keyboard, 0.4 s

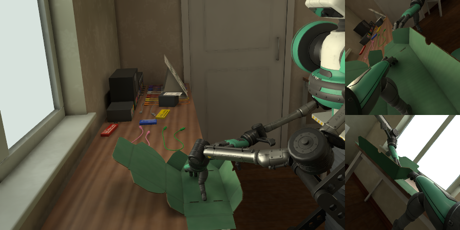R 190 620 1280, -52 79 -33, -67 -61 -41, 96, tips 15 -36 106, 21 130 107, 4 131 108, -12 131 104, -31 125 83. L 73 615 1078, 0 100 2, 4 2 -100, 96, tips 15 37 105, 21 -130 107, 4 -131 108, -13 -131 105, -31 -125 83. Base. Camera 1371, -1 30 96, 100 5 0

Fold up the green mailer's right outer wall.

R> d25 f47 s2 k6 e15 j14 L> thumb -1 -1 1
